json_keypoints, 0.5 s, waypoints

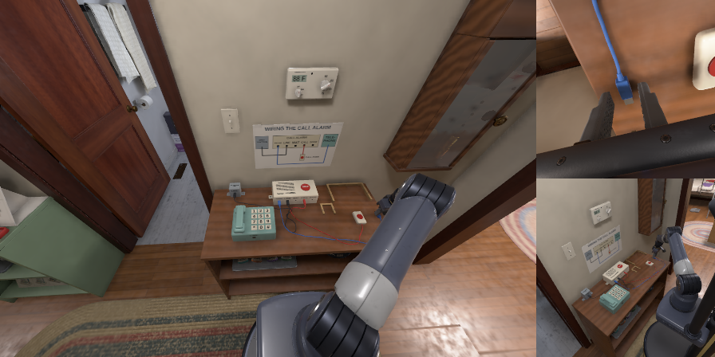R 524 -449 33, 20 2 -98, -5 100 1, 32. Base. Head -3 44. Camera 23 147 788, 72 -4 -69, -5 -100 0
{"arm": {"points": [499.6, -451.2, 150.4, 525.4, -475.0, 32.8, 522.7, -423.4, 33.1]}, "base": [0.0, 0.0, 0.000], "head": [-0.051, 0.766]}

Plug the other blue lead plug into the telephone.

{"arm": {"points": [500.4, -450.9, 132.9, 526.0, -475.6, 15.3, 523.7, -423.9, 15.4]}}
